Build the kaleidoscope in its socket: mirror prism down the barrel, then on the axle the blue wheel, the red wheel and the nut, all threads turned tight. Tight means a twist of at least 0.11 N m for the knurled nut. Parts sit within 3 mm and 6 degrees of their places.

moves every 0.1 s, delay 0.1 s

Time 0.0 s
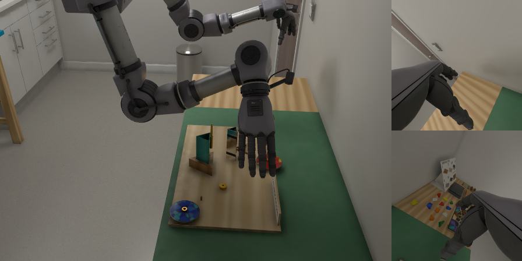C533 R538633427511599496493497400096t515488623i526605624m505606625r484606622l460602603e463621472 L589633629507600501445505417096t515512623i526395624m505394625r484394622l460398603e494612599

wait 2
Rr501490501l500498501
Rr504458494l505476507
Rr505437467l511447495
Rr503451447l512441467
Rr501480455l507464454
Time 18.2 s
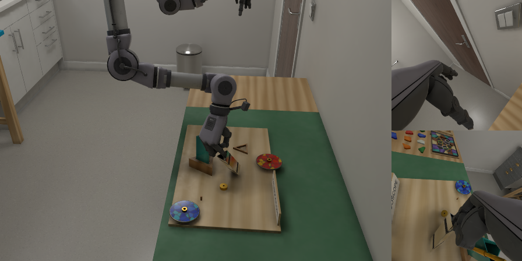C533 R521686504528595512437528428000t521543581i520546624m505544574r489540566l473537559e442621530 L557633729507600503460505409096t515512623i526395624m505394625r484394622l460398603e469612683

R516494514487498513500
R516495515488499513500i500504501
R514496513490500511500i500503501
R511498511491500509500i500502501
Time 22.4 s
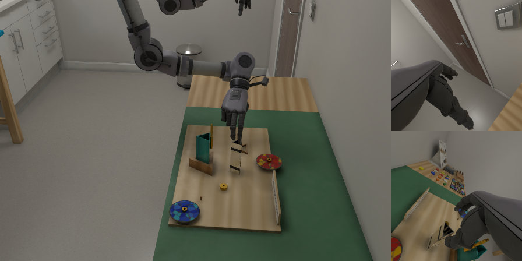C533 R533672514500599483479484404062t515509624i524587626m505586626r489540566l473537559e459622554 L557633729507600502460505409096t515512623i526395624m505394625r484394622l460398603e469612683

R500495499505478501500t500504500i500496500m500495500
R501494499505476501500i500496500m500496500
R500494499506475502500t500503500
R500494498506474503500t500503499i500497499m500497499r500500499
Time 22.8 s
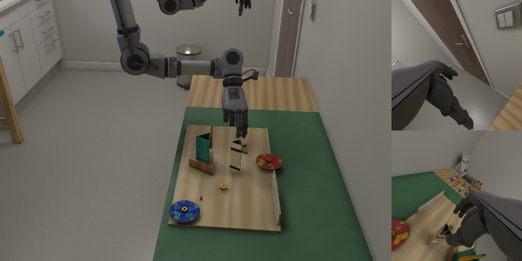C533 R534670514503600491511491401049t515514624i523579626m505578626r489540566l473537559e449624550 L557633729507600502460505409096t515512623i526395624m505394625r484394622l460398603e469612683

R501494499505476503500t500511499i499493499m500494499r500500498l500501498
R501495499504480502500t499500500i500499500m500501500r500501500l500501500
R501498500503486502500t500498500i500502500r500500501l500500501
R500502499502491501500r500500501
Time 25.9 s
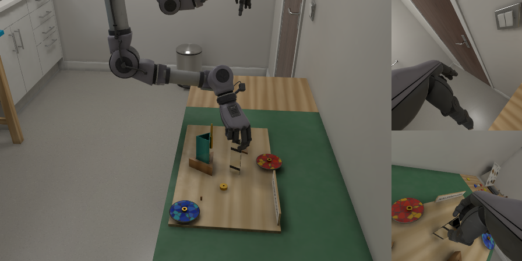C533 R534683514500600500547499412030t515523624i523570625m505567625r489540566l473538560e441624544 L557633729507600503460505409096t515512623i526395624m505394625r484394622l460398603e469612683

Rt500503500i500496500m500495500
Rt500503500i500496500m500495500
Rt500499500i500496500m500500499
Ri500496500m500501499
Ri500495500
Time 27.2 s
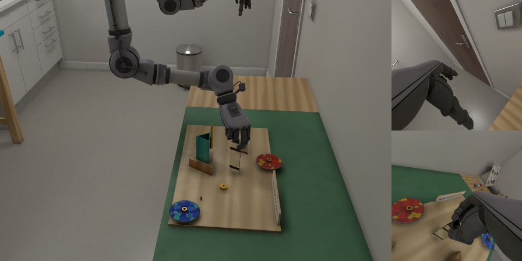C533 R534683514500600500547499412022t515525624i522561625m505564625r489540564l473538558e441624544 L557633729507600503460505409096t515512623i526395624m505394625r484394622l460398603e469612683

R501481500r500500497l500500498
R497466496m500496499r500500497l500500498
R490453490500501500500i500496499r500501497l500500498
R480447485t501510498i500495499l500500498
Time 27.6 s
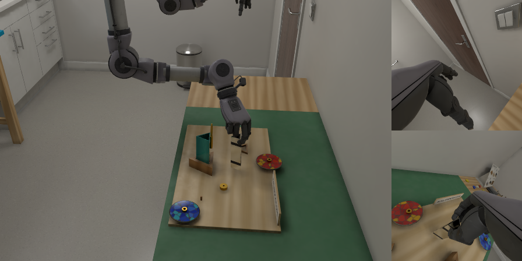C533 R534676514501600499547499412022t515524624i522560625m505563625r489540560l473538555e440624542 L557633729507600503460505409096t515512623i526395624m505394625r484394622l460398603e469612683

R472448482t501511498m500495498r500501498l500501498
R462455483501501501500t501512498i499493498m500494498r500501498l500501498
R454460487l500501498
R451467496500502501500r500501499
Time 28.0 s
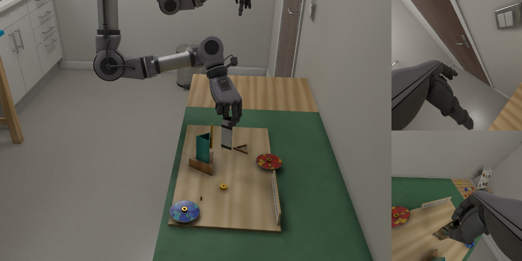C533 R523655507501600500546499411022t515525624i522561625m505563625r488541557l473538553e430620528 L557633729507600502460505409096t515512623i526395624m505394625r484394622l460398603e469612683

R456477509t501512497r500501499l500501499
R469488523
R484497534
R497505534
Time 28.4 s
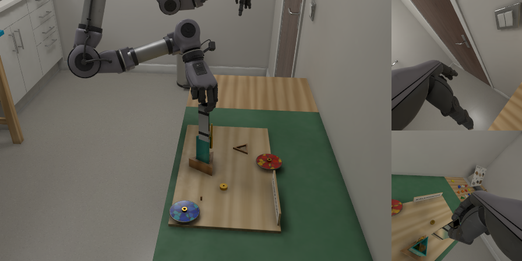C533 R506645510500600500545499410021t515525624i522560625m505563625r488543556l472540551e415615523 L557633729507600502460505409096t515512623i526395624m505394625r484394622l460398603e469612683

R503509525500501500500
R503509511
R502505504
hold
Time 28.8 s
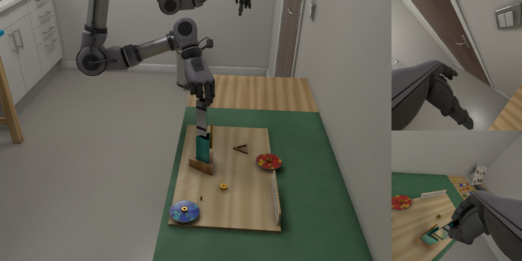C533 R505647520500600499544499410021t515525624i522560625m505563625r488543556l472540551e415622544 L557633729507600503460505409096t515512623i526395624m505394625r484394622l460398603e469612683

hold
hold
hold
hold
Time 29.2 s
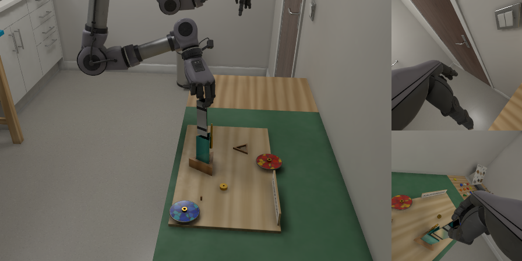C533 R505648520500600500544499410021t515525624i522560625m505563625r488543556l472540551e416622544 L557633729507600502460505409096t515512623i526395624m505394625r484394622l460398603e469612683

hold
R501501499
R503502499501499501500
R505503499502498502500
R504504499
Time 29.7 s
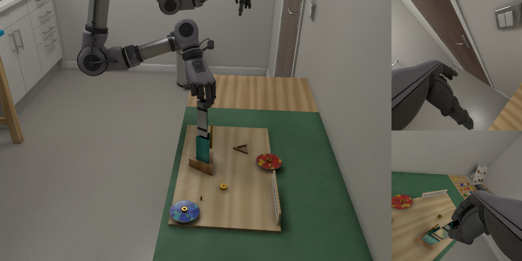C533 R506648520499600500544501410021t515525624i522560625m505563625r488543556l472540551e416622543 L557633729507600503460505409096t515512623i526395624m505394625r484394622l460398603e469612683

R503505499501499501500
R502505500
R502505500500499500500
R501506500
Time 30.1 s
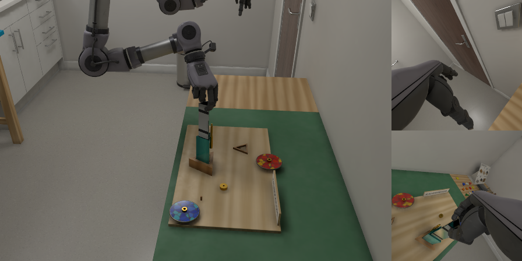C533 R507650520498600502546502411021t515525624i522560625m505563625r488543556l472540551e417622542 L557633729507600502460505409096t515512623i526395624m505394625r484394622l460398603e469612683

R500505500
hold
hold
R500500500
hold
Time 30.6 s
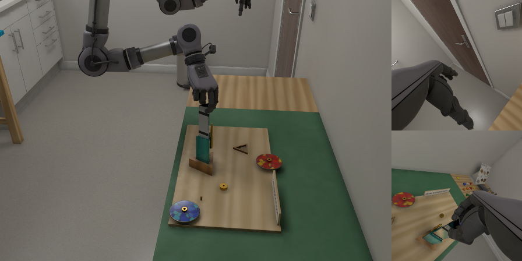C533 R507652520498600502546502411021t515525624i522560625m505563625r488543556l472540551e417622542 L557633729507600503460505409096t515512623i526395624m505394625r484394622l460398603e469612683

R500504500
R500512500
R500522500
R500529500
R499533500
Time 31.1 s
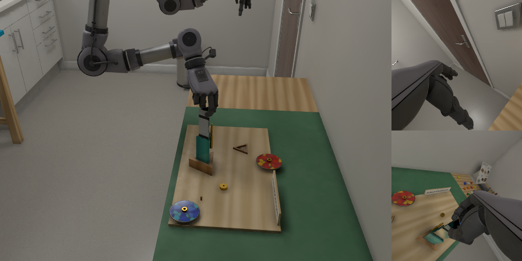C533 R507657520498600502546502411021t515525624i522560625m505563625r488543556l472540551e416622543 L557633729507600503460505409096t515512623i526395624m505394625r484394622l460398603e469612683

R499536500
R499534501
R500529500
R500521500
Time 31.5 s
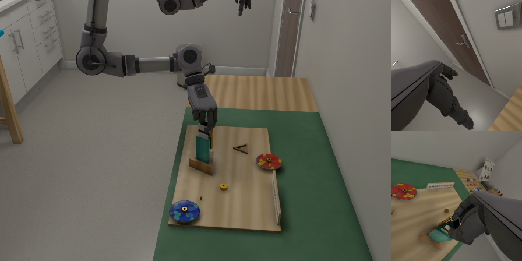C533 R507671520498600502546502411021t515525624i522560625m505563625r488543556l472540551e415622545 L557633729507600503460505409096t515512623i526395624m505394625r484394622l460398603e469612683

R500511500t500510497i500495498m500494497l500501499
Rt500509498i500496499m500495498
Rt500508498m500496498
hold
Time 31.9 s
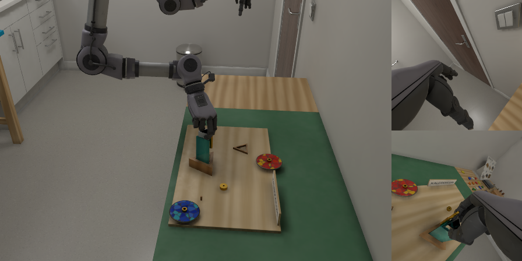C533 R507677520498600502546502411022t515525624i522560625m505563625r488543556l472540550e415622545 L557633729507600503460505409096t515512623i526395624m505394625r484394622l460398603e469612683

R500500500
R501502500
R501505500
R501506500499500500500
R500505500
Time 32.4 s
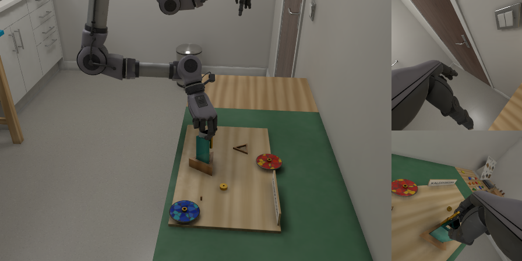C533 R508678520498600502546502411022t514525624i522560625m505563625r488543556l472541550e415622545 L557633729507600503460505409096t515512623i526395624m505394625r484394622l460398603e469612683

R499500500t501510498m500495498
hold
R498500500501500500500
hold
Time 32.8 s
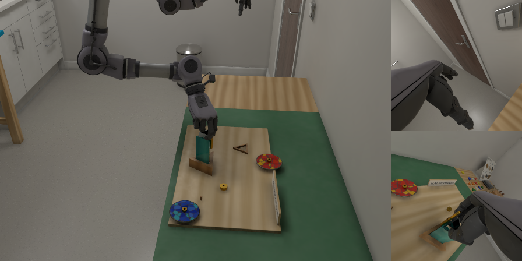C533 R508678520498600501546501411022t514524624i522560625m505563624r488543556l472541550e415622546 L557633729507600503460505409096t515512623i526395624m505394625r484394622l460398603e469612683

R500500500
hold
R500500500t501505499i500498499m500498499
R499499500t500499500i500499500m500499500
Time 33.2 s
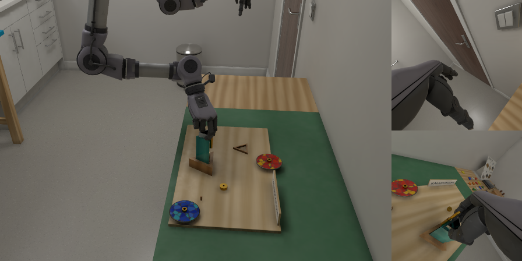C533 R508678520498600501546502411022t514524624i522560625m505563624r488543556l472541550e415622545 L557633729507600503460505409096t515512623i526395624m505394625r484394622l460398603e469612683

R499497500i500501500m500501500
R500496500
R501495500t500499500i500501500m500501500
R501493500i500502500m500501500
